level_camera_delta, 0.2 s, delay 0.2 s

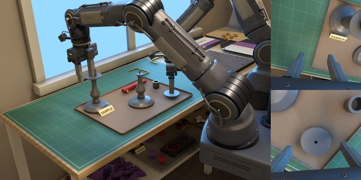R 132 616 1330, 0 100 0, 11 0 99, 98. L -211 462 1118, 1 100 0, 59 -1 80, 46. Base. Camera 668, -2 43 90, 100 5 0

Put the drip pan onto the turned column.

R499532500500500500490 L500500500 B500500500
